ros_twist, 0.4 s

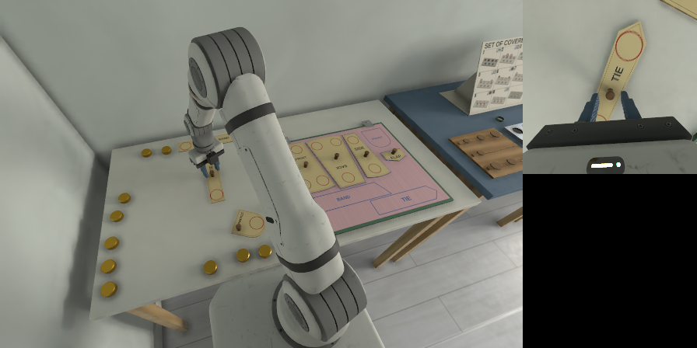R 582 154 36, -1 0 -100, 44 -90 0, 40. Base. Camera -3 129 718, 60 -17 -78, -28 -96 0

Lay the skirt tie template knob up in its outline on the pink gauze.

twist: {linear: {x: 0.000, y: 0.000, z: -0.032}, angular: {x: 0.00, y: 0.00, z: 0.00}}
gripper: {position: 0.028}
cmd_vel: {linear: {x: 0.000, y: 0.000}, angular: {z: 0.000}}
